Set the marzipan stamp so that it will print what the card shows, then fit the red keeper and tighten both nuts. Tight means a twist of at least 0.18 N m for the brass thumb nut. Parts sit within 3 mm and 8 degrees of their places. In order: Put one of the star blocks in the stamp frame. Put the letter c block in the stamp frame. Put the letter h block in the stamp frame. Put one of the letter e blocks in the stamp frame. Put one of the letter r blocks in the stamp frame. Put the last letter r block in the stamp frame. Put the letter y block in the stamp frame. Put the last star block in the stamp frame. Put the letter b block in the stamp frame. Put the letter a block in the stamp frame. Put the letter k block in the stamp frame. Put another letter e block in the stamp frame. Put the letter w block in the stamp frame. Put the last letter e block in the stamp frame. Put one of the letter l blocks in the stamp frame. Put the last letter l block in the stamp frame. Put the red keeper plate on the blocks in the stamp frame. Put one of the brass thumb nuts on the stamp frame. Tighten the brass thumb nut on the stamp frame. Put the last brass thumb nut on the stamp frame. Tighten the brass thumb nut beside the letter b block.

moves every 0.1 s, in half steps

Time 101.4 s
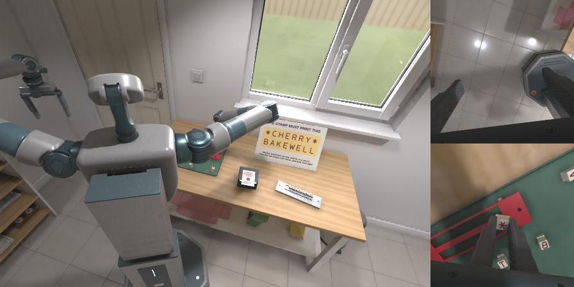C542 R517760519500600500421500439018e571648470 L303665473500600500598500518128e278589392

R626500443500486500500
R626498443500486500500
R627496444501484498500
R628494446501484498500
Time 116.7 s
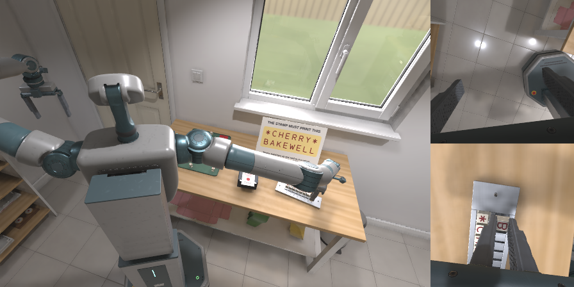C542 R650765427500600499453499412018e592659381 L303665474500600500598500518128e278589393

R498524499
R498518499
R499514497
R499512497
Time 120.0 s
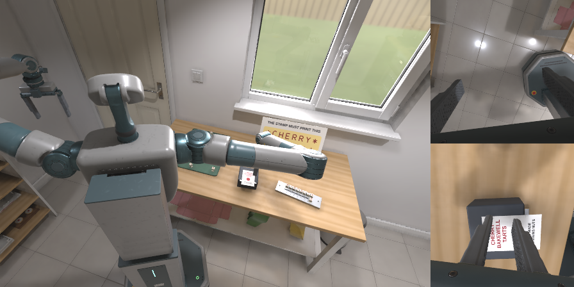C542 R567748460501600500463501407032e594647385 L303665474500600500598500518128e278589393

R375500546500494500500
R375504546499494502500
R375508546501494503500
R375512546501494503500
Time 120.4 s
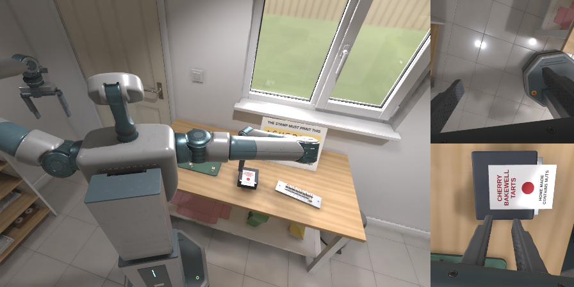C542 R546749469501600500466500406032e595648406 L303665474500600500598500517128e278588393

R375516546
R376520549500494500500
R378524550
R381528549499494502500
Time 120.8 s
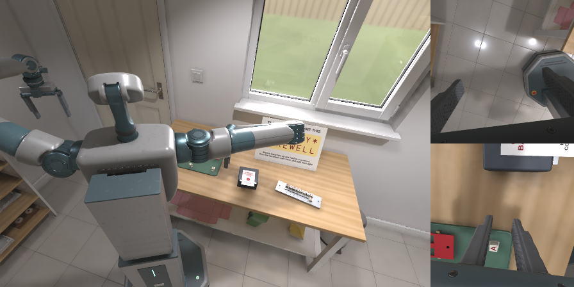C542 R525753477501600500469500405032e590648434 L303665474500600500598500518128e278588393

R386536547501496503500
R396546541501496503500e427522643
R418550532
R450546519
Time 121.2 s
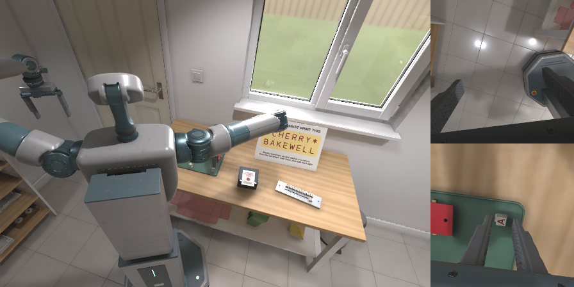C542 R508761485501600500471500404032e579652459 L303665474500600500598500517128e278589392

R478532509
R493518501
hold
hold
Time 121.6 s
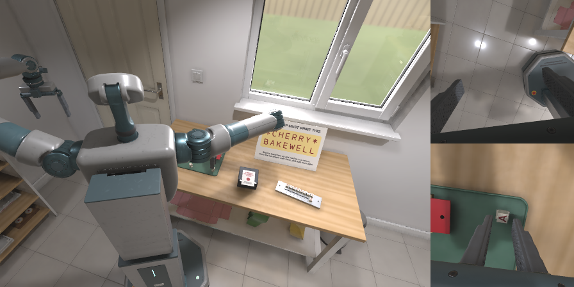C542 R506765485500600500471500404032e576654464 L303665473500600500598500517128e278589392

hold
hold
R501514498
R501530498
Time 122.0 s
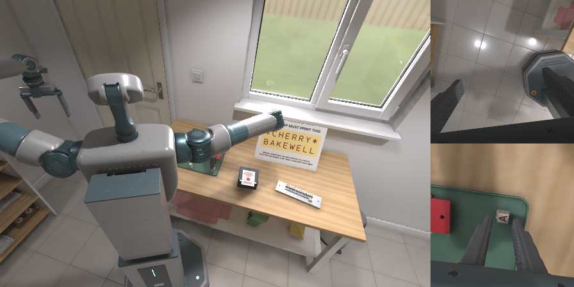C542 R506765485500600500471500404032e576654464 L303665474500600500598500518128e278589392

R501538498
R499536497
R499524497
R501514498
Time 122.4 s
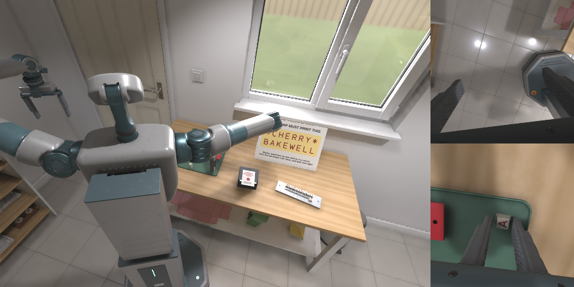C542 R506772485500600500471500404032e574658465 L303665474500600500598500518128e278589392

hold
hold
hold
R498498499500498500468
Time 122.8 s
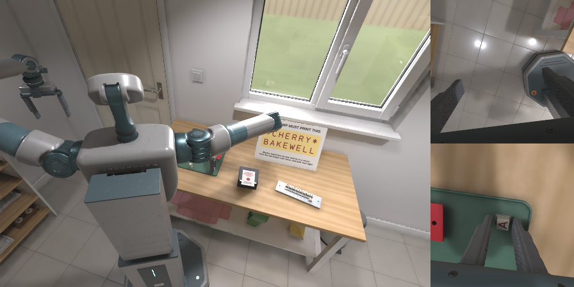C542 R506772485500600500471500404031e574658465 L303665474500600500598500517128e278589392

hold
hold
R501498498
R501486498
R501462498
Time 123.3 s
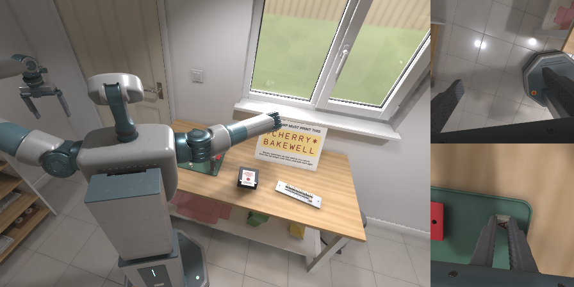C542 R506772485500600500472500404018e574658466 L303665474500600500598500518128e278589392

R514434489
R540412475
R568408458500502500500
R592420443500504500500
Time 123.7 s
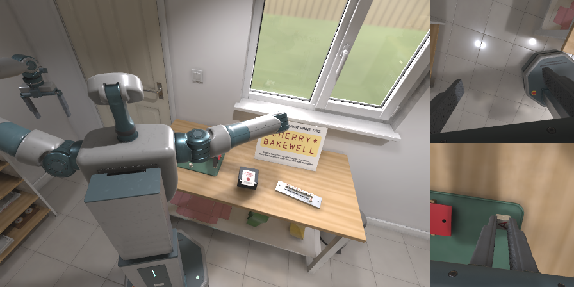C542 R511759483500600500472500404018e582652455 L303665474500600500598500517128e278589392

R607436436498506499500
R615448433498506499500
R620456436499506497500
R625464436499506497500e533498312
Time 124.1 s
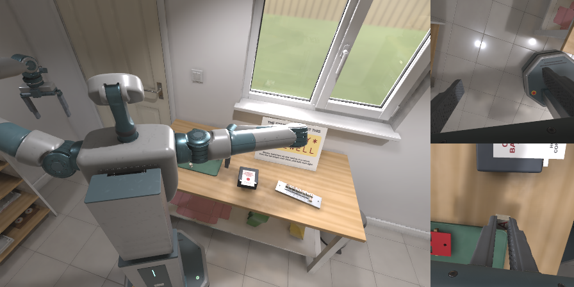C542 R530749472500600500468500405018e593648425 L303665473500600500598500518128e278589392

R626470438501506498500
R627478441500506500500
R630486443500506500500e493496351
R633492446498506499500e488498366
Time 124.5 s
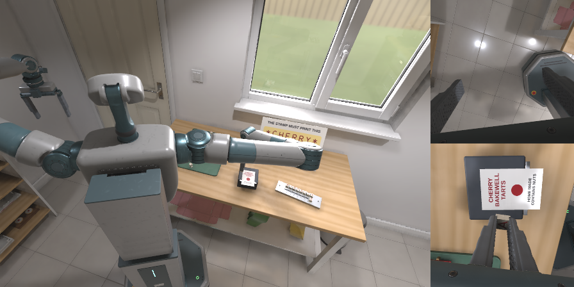C542 R552745462499600500465500406018e595648394 L303665473500600500598500518128e278589392

R634500449499506497500
R635506452499506497500
R634508454501506498500e482492421
R635510455501506498500e484492435
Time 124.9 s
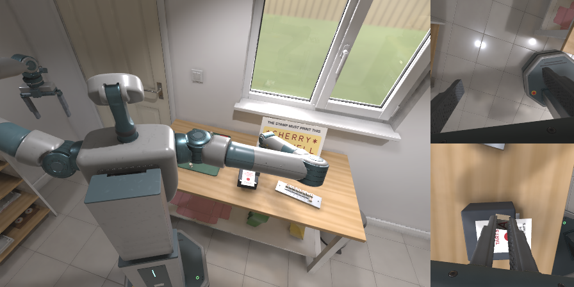C542 R575745454500600500462500408018e592647377 L303665474500600500598500518128e278589393

R634512454501506498500e484500447
R634514454501506498500e488500462
R634514454501506498500e490500470
R634516454501506498500e494502481
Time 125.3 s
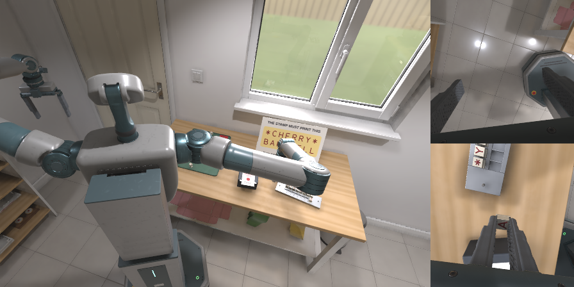C542 R598748446499600500459500409018e589647369 L303665474500600500598500518128e278589393

R634518454499506497500e496510491
R634518454499506497500e500514500 Le500500500
R634520454499506497500e501518507
R634526454501506498500e507522522
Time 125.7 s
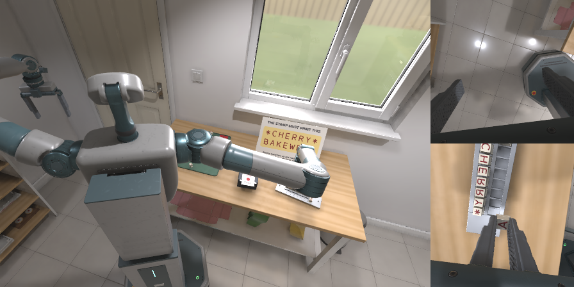C542 R621751438499600500456500410018e589649368 L303665474500600500598500518128e278589393

R626530454501506498500e508524529
R618540457e510532539
R593546467e509536540
R561546477e507532535
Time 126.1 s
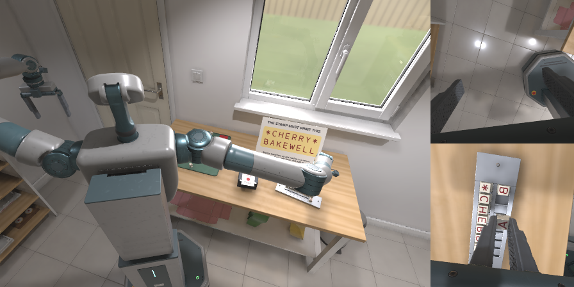C542 R639757432499600500453500412018e591654374 L303665474500600500598500518128e278589393

R530536490e503524521
hold
R501506498
hold
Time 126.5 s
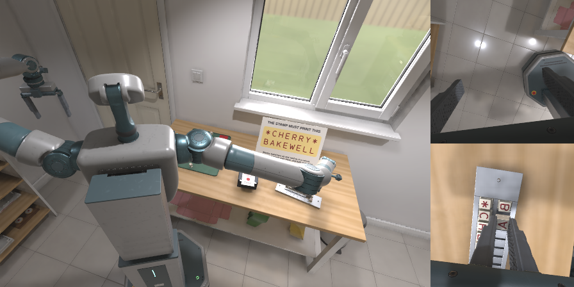C542 R645763430500600500453500412018e591658377 L303665474500600500598500518128e278589393

hold
hold
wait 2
R496496500
hold
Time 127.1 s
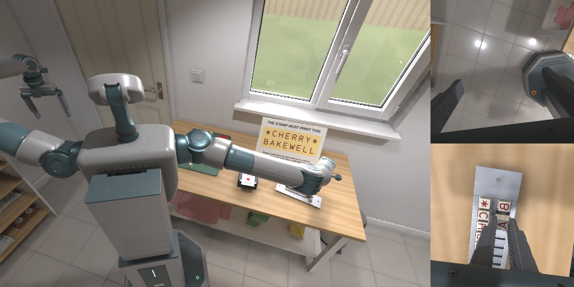C542 R645763430500600500453500412018e591658377 L303665474500600500598500518128e278589393

hold
R499498497
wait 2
R499512497
R499524497
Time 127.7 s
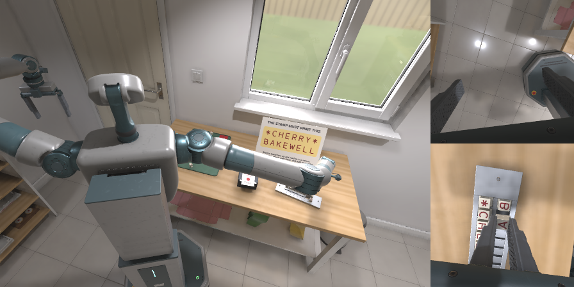C542 R645763430500600500453500412018e591658377 L303665474500600500598500518128e278589393

R501530498
R501526498
R501520498
R499516497
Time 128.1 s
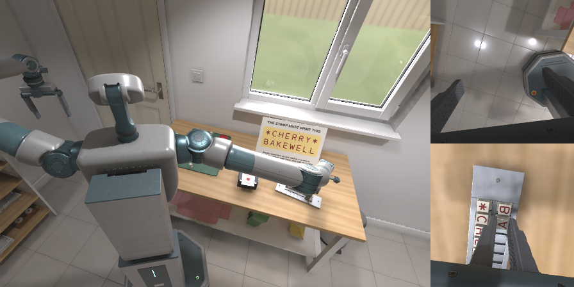C542 R645769430500600500453500412018e591660379 L303665474500600500598500518128e278589393

R499512497
R499510497
R499506497
hold
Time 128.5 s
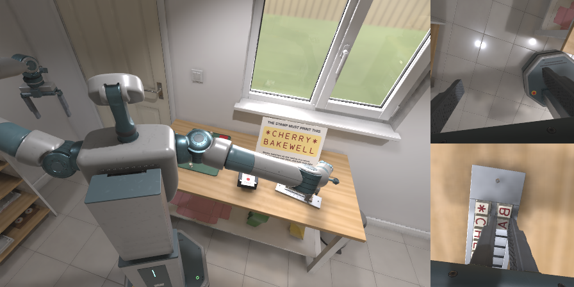C542 R645771430500600500453500412018e591661380 L303665474500600500598500518128e278589393

hold
hold
R499500497500500500510
R499500497500500500506
hold
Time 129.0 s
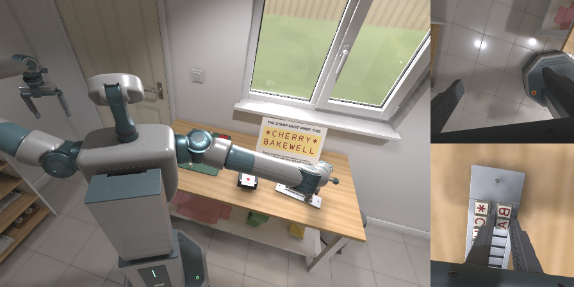C542 R645771430500600500453500412024e591661380 L303665474500600500598500518128e278589393

hold
R497486501
R495464502
R481446520500504500500e499472484
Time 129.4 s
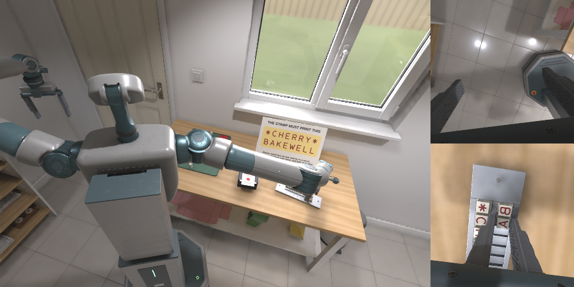C542 R645769430500600500453500412024e591660379 L303665474500600500598500518128e278589393

R458442548500510500500e502468492
R434452576500520500500e506470510
R421470594500530500500e510474530
R415484600500540500508e510484541
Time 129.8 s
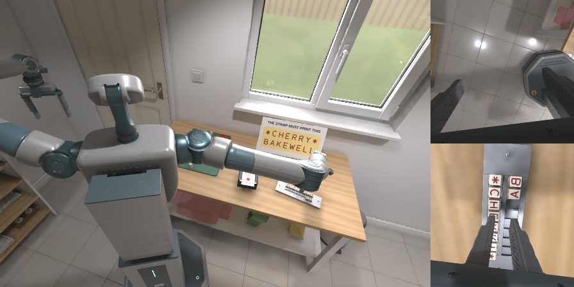C542 R636761441501600500445500417024e592655380 L303665474500600500598500518128e278589393

R414490602500544500500e510488550
R415492600501548503500e510490559
R412490601501548503500e510494564
R412492599502548501500
